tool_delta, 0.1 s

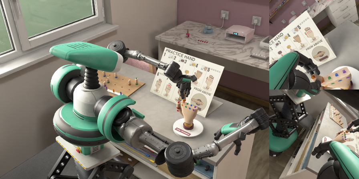R 337 862 913, 1 100 1, -70 0 71, 65, tips 15 7 124, 24 87 126, 7 87 125, -10 41 66, -21 39 60. L 213 836 1278, 1 100 1, -58 2 -81, 11, tips 15 -32 124, 24 -58 125, 6 -58 125, -10 -43 56, -22 -41 51. Base. Camera 1037, -3 52 85, 100 5 0

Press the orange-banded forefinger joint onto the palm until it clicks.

R500500500500500500501t500500500i500500500m500500500l500501499 L499501501501499502489t502478492i498510496m499511494r500500500l500500500 B500500500
